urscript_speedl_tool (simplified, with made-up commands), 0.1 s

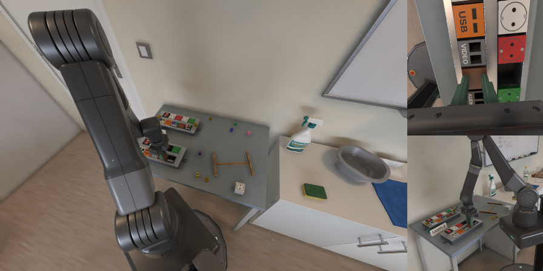R -218 683 438, 0 100 0, 31 0 95, 22. Base. Head -43 50. Camera 738, 0 76 65, 100 0 0

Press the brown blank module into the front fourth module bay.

speedl(in_tool([0.001, 0.001, -0.039, 0.00, 0.00, 0.00]), a=5)
rq_move(204)
set_base([0.000, 0.000, 0.00])
set_head([0.00, 0.00])
